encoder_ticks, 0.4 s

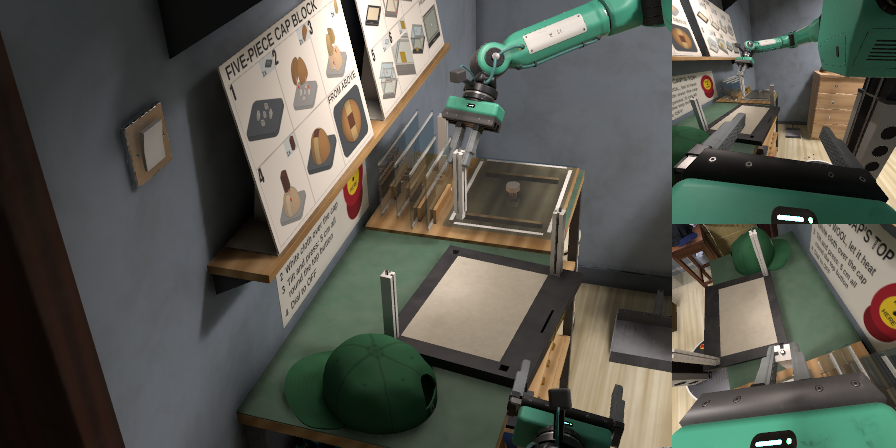R joints 83 69 -96 103 -61 49 -57, 580 -294 1003, 18 64 -75, 97 -26 0, 20. L joints 39 97 -85 118 -2 67 -144, 300 329 1014, 0 -100 -5, -99 1 -16, 110. Torso joints 697. Base. Camera 250 1222 1810, 32 -79 -52, -94 -32 -9
2997,2832,951,3216,1357,2611,1403,20,2490,3151,1083,3388,2030,2810,404,110,697,0,0,2048

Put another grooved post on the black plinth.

2983,2760,932,3222,1341,2573,1409,0,2480,3158,1097,3393,2033,2811,406,110,692,0,0,2048
